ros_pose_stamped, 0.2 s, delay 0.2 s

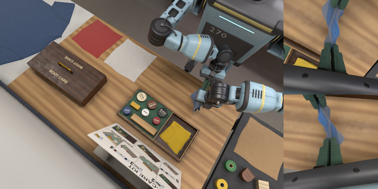R 360 45 144, 42 11 -90, 27 -96 1, 3. L 442 74 144, -19 -6 -98, -28 96 0, 4. Base. Camera 926 -31 969, -37 -19 -91, -56 82 6
right_pose: {position: {x: 0.3597, y: 0.0449, z: 0.1438}, orientation: {x: -0.966, y: -0.134, z: -0.221, w: 0.028}}
right_gripper: {position: 0.0026}
left_pose: {position: {x: 0.4422, y: 0.0739, z: 0.1437}, orientation: {x: 0.138, y: -0.985, z: 0.015, w: 0.099}}
left_gripper: {position: 0.0038}
base: {forward: 0.0000, left: 0.0000, turn_left: 0.000}

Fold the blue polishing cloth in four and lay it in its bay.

right_pose: {position: {x: 0.4070, y: 0.0409, z: 0.1585}, orientation: {x: -0.931, y: -0.274, z: -0.238, w: 0.048}}
right_gripper: {position: 0.0028}
left_pose: {position: {x: 0.4754, y: 0.0868, z: 0.1585}, orientation: {x: 0.277, y: -0.957, z: 0.040, w: 0.077}}
left_gripper: {position: 0.0053}
